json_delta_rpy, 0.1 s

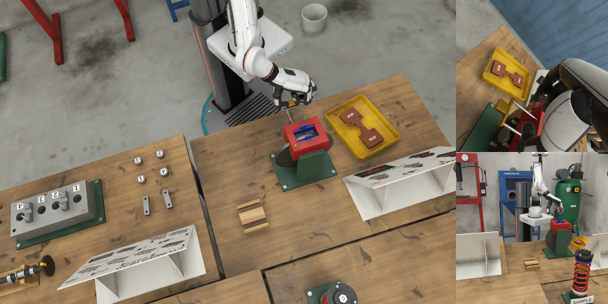R 513 -132 308, 26 -11 -96, 44 90 1, 27, tips 23 33 154, 23 100 156, 9 62 105, -14 57 93, -30 56 83. Camera 1025 -675 1440, -42 19 -89, 63 76 -14

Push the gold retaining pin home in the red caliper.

{"arm": {"position": {"x": -10.8, "y": 5.6, "z": -3.9}, "rotation": {"roll": -1.1, "pitch": -1.9, "yaw": 0.2}}}
